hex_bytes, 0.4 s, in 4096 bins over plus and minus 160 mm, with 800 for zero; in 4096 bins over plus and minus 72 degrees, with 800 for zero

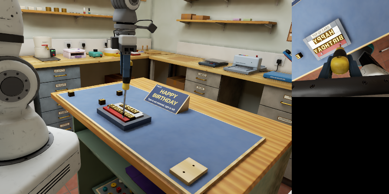R -63 154 671, 0 100 0, 30 0 -95, 31. Base. Camera 360, 2 33 94, 100 -5 0

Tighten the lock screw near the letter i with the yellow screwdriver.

7ED82E8017FF7FFD4ACD0800800800
